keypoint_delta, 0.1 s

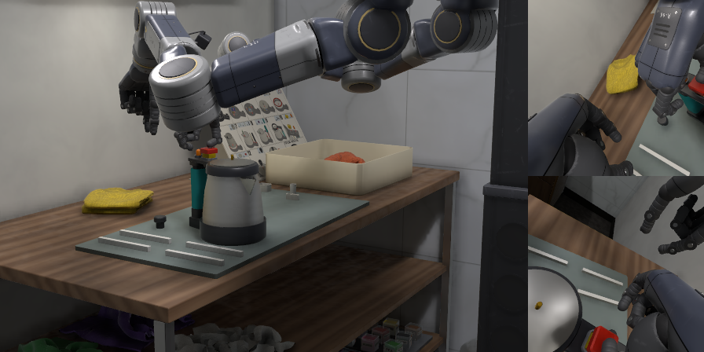R -139 270 1625, 1 100 1, -76 1 -65, 22, tips 18 21 107, 17 72 108, 6 43 74, -10 41 66, -21 39 60. L -228 205 1537, 1 100 -1, 41 -1 -91, 13, tips 15 -27 125, 15 -67 126, 6 -43 74, -10 -41 65, -22 -39 60. Base. Camera 456, 0 20 98, 100 1 0

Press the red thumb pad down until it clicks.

R502495499502500502495500496t500500501i499500500m500500499r500500500l500500500 L501499499502500496498500505t501500499i500500500m500500500r500500500l500500500 B500500500
